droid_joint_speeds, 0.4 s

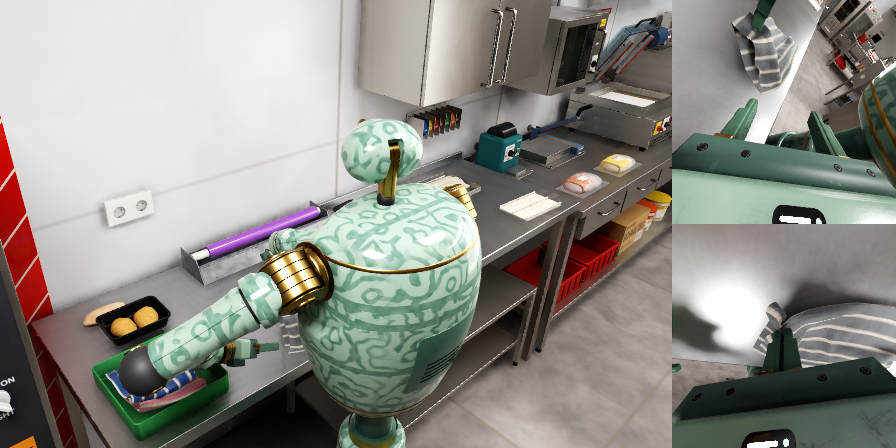R joints 53 15 -76 86 89 -110 -98, 410 -35 96, 1 0 -100, 36 -93 0, 2. L joints 37 61 -85 106 150 -35 -72, 291 128 106, 1 -90 -43, -89 -21 41, 71. Torso joints 569. Base. Camera -669 768 1105, 64 -59 -48, -67 -75 3

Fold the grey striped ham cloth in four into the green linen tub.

[0.11, 0.11, -0.03, 0.33, 0.21, -0.18, -0.15, 1.00, 0.00, 0.00, 0.00, 0.00, 0.00, 0.00, 0.00, 0.36, 0.000, 0.000, 0.000, 0.000]
